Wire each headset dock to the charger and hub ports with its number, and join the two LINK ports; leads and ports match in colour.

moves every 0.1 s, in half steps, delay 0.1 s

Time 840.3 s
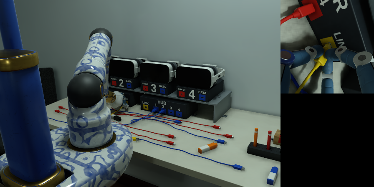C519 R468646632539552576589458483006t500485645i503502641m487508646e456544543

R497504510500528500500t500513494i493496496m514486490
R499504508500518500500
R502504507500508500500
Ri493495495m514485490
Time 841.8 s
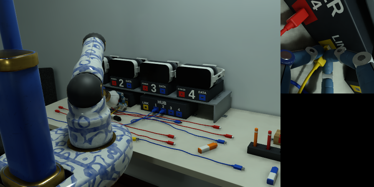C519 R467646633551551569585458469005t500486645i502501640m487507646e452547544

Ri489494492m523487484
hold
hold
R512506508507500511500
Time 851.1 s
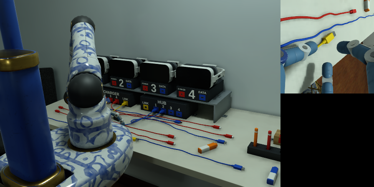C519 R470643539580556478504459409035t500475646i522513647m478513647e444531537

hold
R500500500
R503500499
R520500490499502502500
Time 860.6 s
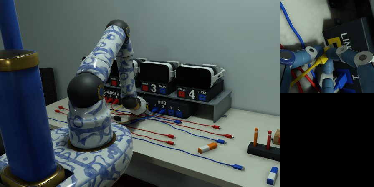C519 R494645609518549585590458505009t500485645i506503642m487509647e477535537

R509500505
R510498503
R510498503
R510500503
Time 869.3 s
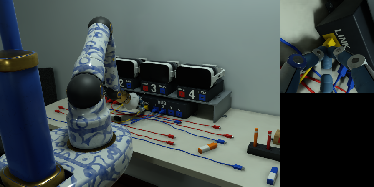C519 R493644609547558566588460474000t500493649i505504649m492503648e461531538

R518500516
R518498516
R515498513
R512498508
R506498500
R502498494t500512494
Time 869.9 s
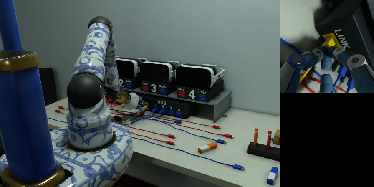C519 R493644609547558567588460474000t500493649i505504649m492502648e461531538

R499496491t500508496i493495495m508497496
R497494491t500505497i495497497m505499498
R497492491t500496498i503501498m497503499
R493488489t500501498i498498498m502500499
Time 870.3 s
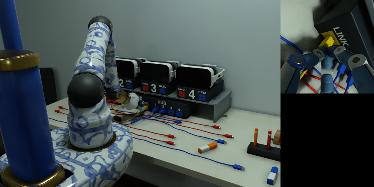C519 R493643607548557567587459473000t500494649i506504649m493503648e461530537

R481476473t500496499i503501498m498502499
R473468453500502500500t500492499i507504499m493504499
R481466448500512500500t500486499i512507499m488507499
R497472453498524499500t500484500i515508500m486508500
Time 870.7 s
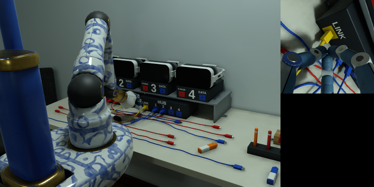C519 R489637600549557566587459471008t500487647i510506647m490506647e457522533

R515482461498532499500
R531490468501536498500t500494500
R542496476501536498500m497502500
R543498478500536500500i501501500
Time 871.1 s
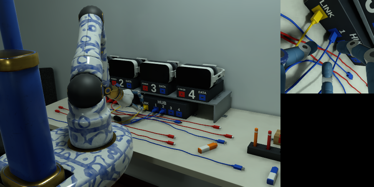C519 R494634591563557553577459452036t500474647i523513647m478513647e454521532

R543498478498536499500
R545498479498536499500
R545500479500536500500
R545502479501536498500
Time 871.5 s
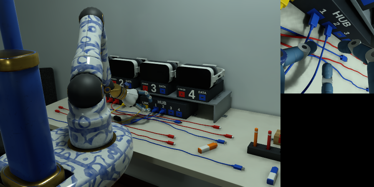C519 R503633586575557534562459433038t500474647i523513647m477513647e455523533

R543504478499536497500
R543506478500534500500
R543510476500534500500
R541512478500536500500
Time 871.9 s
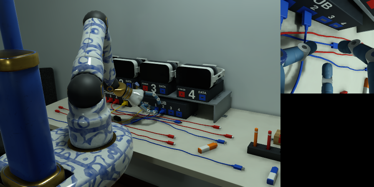C519 R513635581581557513542459419038t500474647i523513647m477513647e459527535

R538520479498536499500
R537526483498534499500
R533532488501528498500
R528534492501520498500
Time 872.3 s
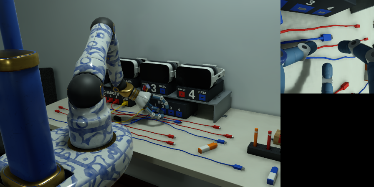C519 R522640576582556491519458411038t500474647i523513647m477513647e465536539

R516524497500510500500
hold
R501500498
hold
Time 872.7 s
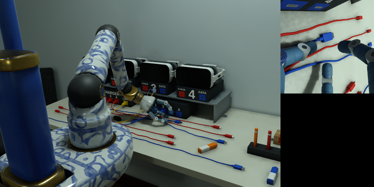C519 R525644575581556486513458410038t500474647i523513647m477513647e467539541

hold
hold
R521498500t500502500i497498499m503498499
R542496501497500501500t500506498i492496497m508496497
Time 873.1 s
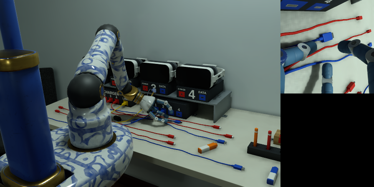C519 R526643575582556486513458410037t500474647i523513647m477513647e467539541

R550500502497502503500t500502499i497498499m503498499
R546504500t500500501i501500501m499500501
R532512500t500498501
R521516499
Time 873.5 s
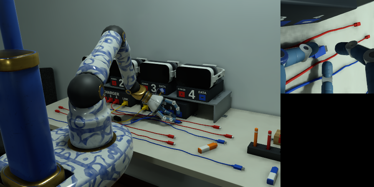C519 R536645575581557484513457410032t500476647i521512647m479512646e473541540

R509510499i501501500m499501500
R503502499
hold
hold
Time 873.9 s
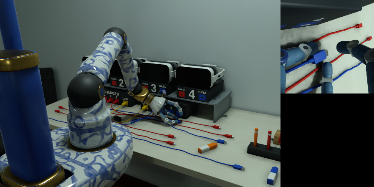C519 R537646575581557485513457411034t500476646i522512647m479512646e474542541

hold
R500502500
R500506500
R500508500
R500508500
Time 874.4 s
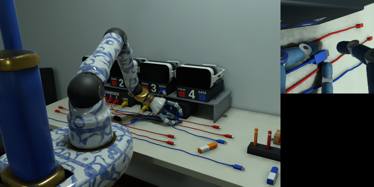C519 R537647575581557485513457410034t500476646i522512647m479513646e474543541

R500508500
R500500500
Rt500499501
Rm498498501
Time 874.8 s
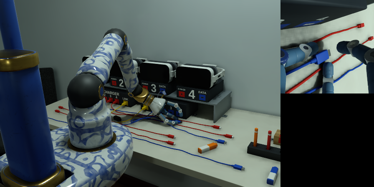C519 R537647575581557485513457410033t500476647i522512647m479513646e474543541

hold
Rt500499500
Rm498499501
Rt500501500m499498501
R502502501t500507500i495497500m504496500
R502506501t500512500i490494500m509494500
R502510501t500511500i490494500m510493500
R500510500t500503500i495497500m504496500
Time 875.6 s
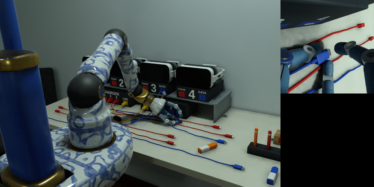C519 R537648575581557484513457411018t500484647i515508647m486512648e474544541

Ri497499499m500496499
R501508498t500507497i494497497m507491495
Rt500511496i489494494m512488493
Rt500513495i487492493m515486491
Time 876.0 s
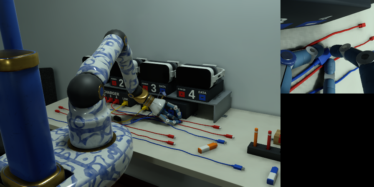C519 R537649575581557485513458410011t500487646i508505644m488513647e474545541

R503502499
R503494499i495497497
R501486498t500510495
R501480498i499499499
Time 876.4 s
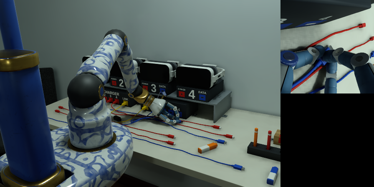C519 R537648575581557485513457410004t500487647i501501640m491514647e474544541

R501482498
Rt500510495i500499500m509486493
Ri501500500
hold
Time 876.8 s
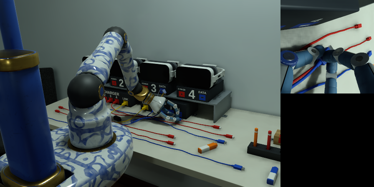C519 R537645575581557485513457410005t500487647i501501641m491514647e474542540

Rt500506497i504502502m504488496
R500506500t500504498i506503503m502490497
R500518500i505503503m504492497
R500516500t500503499i500500501m502496499
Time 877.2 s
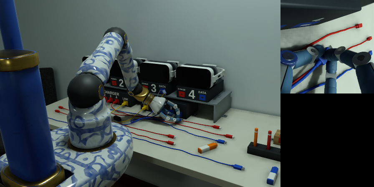C519 R537647575581557485513457411009t500486647i506503643m490513647e474543541

R500500500t500501500i497498498m501501500
R496488501t500499500i497499498m499501500
R487482502t500499499i499500498m499501499
R475478505t500498499i502501499m498501499
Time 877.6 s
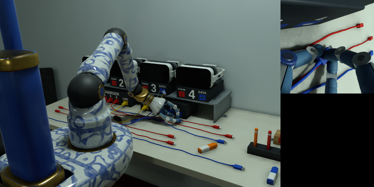C519 R536646575581557485513457410009t500485647i503502641m490516647e473542541

R467476506t500497500i503502500m497501500
R465480505t500491500i512507503m491501500
R469486505t500488500i517510504m488500500
R480492504i516509505m489499500
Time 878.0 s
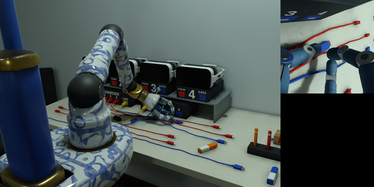C519 R529642576581557485513458410025t500477647i512507643m483516647e470538540

Ri511506503m493499500
Ri506503502
hold
hold
R527506494497496501500t500503500i498499500m502498500
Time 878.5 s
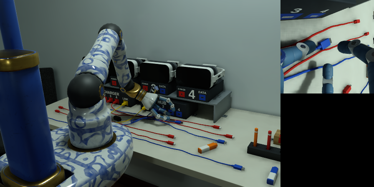C519 R528641577581557485513457410040t500472646i523513646m476515647e469538540

R551514487495492503500t500502499i497498499m503497499
R549522486t500506498i492495497m508495497
R532524493497496501500t500501500i499500500m500499500
R517516506t500503500i496498499m504498499
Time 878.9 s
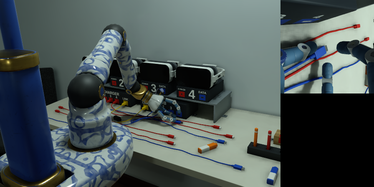C519 R536645575581558486517455412030t500476645i519511645m481511645e474541540

R507506511t500499502i503502502m498501502
R501502504t500501500i498499500m502499500
R499500496t500499501i503501501m498501501
R500498494
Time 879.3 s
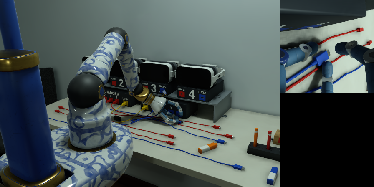C519 R538647576580558486518455413030t500476646i519511646m481511646e475542540

hold
hold
hold
R500502500
R500506500
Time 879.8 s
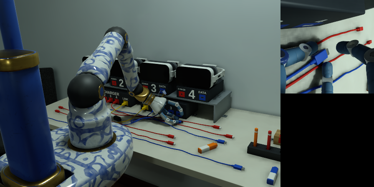C519 R538647575581558486518455413033t500476647i521512646m479512646e475542540

R500508500
R500498500t500499500
hold
R501500498
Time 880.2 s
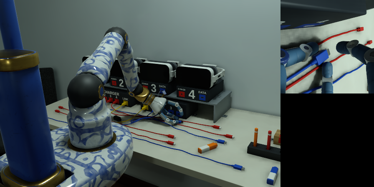C519 R538647575581558487518455412033t500476647i521512646m479512646e475542540

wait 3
R499504497t500503500i498499500m502498500
R499506497t500509500i493496500m507496500
R501508498t500512500i490495500m510494500
R502508501t500505500i494497500m505497500
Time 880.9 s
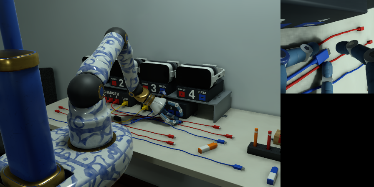C519 R537647575581558487518455412024t500481646i518510647m482510647e475543541

R500506500t500504498i494497497m506496497
R501506498t500509496i490494494m512491493
Rt500512495i487492493m516489491
Rt500511496
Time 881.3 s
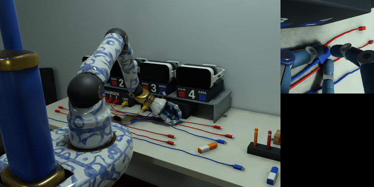C519 R537648575581558487518455412011t500486645i509505643m487511646e475543541

R501498498i494497498
R503490499
R502482501i498499499
R500478500
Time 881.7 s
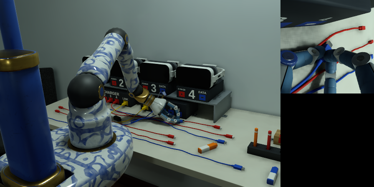C519 R538647575580558486518455413003t500489645i502501641m492512645e475542540

Rt500507497i500499500m507489495
R500496500t500504498i504502502m503491497
Rt500502499i505503503m502492498
hold
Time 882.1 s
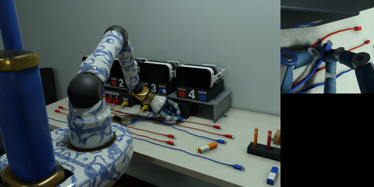C519 R538645575580558486518455413004t500489645i503502642m491511646e475540540

Rm504493497
R500504500m506494496
R500514500
R500518500t500502500m504497498
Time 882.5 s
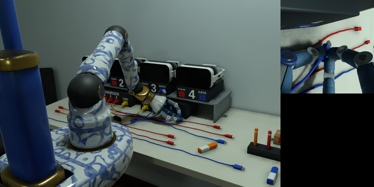C519 R538645575580558486518455413007t500488645i507504644m490510647e475542540

R498506499t500501500m500499500
R496490499t500499500m499500500
R489482501t500498500i502501500m498500500
R480480502t500497500m498501500
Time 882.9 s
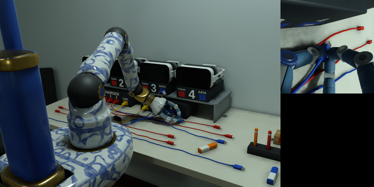C519 R537646575581558486518455413008t500487646i507504644m489511647e474541540

R469478505t500497500i503502500m497501500
R465478505t500491500i510505502m492503500
R467482504t500487501i515508503m488504500
R476490503m490503500
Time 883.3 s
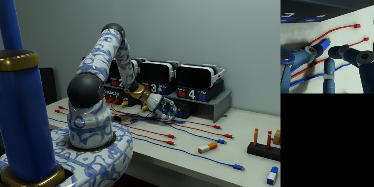C519 R530641576580558487518455413020t500481646i512507644m484512647e471537539

R489494503i509505502
Rm497500500
R500500500t500499500i502502500
hold
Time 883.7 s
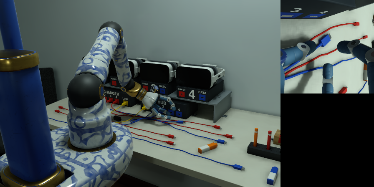C519 R528640576580558486518455413040t500472647i524514647m476514647e470537539

Ri501501500
hold
R508502496503498499500t500504500i497498500m504498500
R526506490503494499500t500504498i496497498m505497498
R541510484503490499500t500501500i499499500m501499500
R544514481504490499500t500502499i498499499m502499499
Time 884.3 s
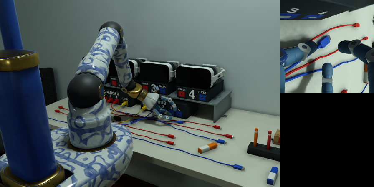C519 R532641575581557490520456413034t500475646i521512646m479512646e472536539

R537518483504492499500t500505499i494497498m506496498
R526520490t500499500i501500500m499500500
R516518495500498500500t500502499i496498499m504497499
R508508494t500498501i502501501m497502501
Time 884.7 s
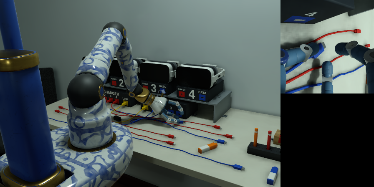C519 R539645572582557495524458413029t500477646i519511645m481511645e474538539

R502502488i501501501
R500500487m498502501
hold
R499500504
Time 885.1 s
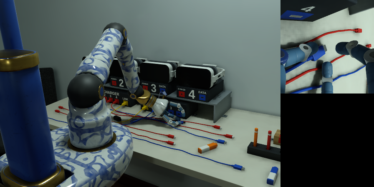C519 R540646571582557495524458413032t500476646i520512646m479512646e474538539

R499500510
hold
R501500503
hold
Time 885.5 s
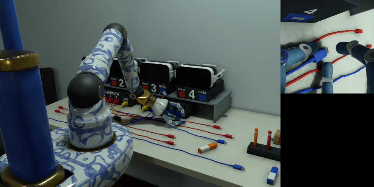C519 R540646572582557495524458413032t500476646i520512646m479512646e474538539

hold
R500500500
R500504500
R500508500
R500508500
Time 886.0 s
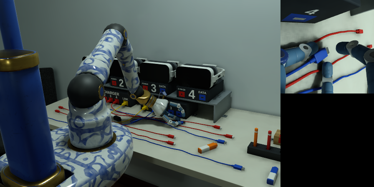C519 R540647572582557495524457413032t500476646i520512646m479512646e474539539

R500506500
R500500500
Rt500499501
Rm499499501
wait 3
R501504498t500503500i499499500m503497499
R501506498t500508500i494496501m508495500
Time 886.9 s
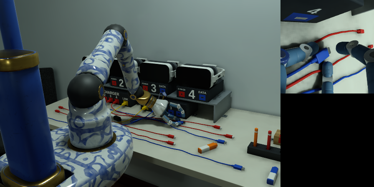C519 R540647572582557495524458413032t500477647i520512646m480512647e474539539

R501510498t500511500i491494501m510494500
R502510501t500505500i491495500m504497500
Rt500498500i494497499m499499499
R503506499t500503499i496498498m506493497
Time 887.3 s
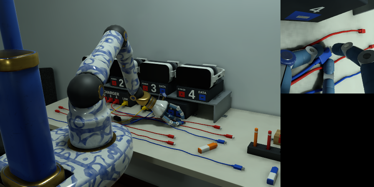C519 R539648572582557495524458413016t500485647i512507647m486512648e474540540

Rt500507497i493496495m511490494
Rt500511496i488493493m516487492
R501500498t500511495m515487491
R501492496
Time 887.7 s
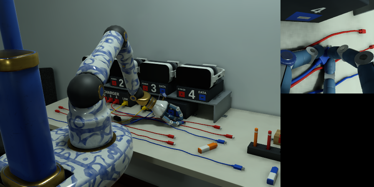C519 R540649572582557495524458413007t500487646i504502642m490513647e474540540

R501484498t500509496i499500499m509487493
R500480500t500507497i502501501m507488495
R500486500
Rt500508497i501501501
